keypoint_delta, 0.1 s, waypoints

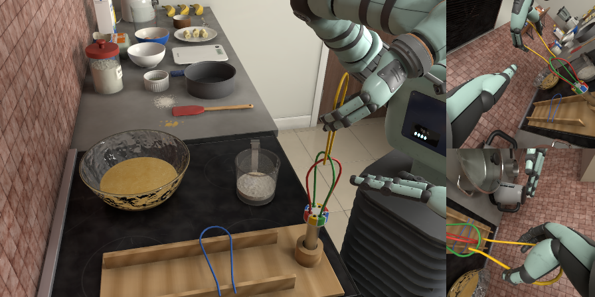R 171 310 513, -63 70 35, -51 -3 -86, 45, tips 12 10 105, 18 70 105, 4 64 105. L 229 375 336, -39 88 27, 73 47 -49, 24, tips 47 -87 63, 22 -118 84, 3 -130 85. Base. Camera 657, 0 59 81, 100 0 0

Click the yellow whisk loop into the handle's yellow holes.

R497551499494501489509502514t500504500i500497500m500501500 L499500501499501498499501498t500501501i501498498m500499499 B500499500
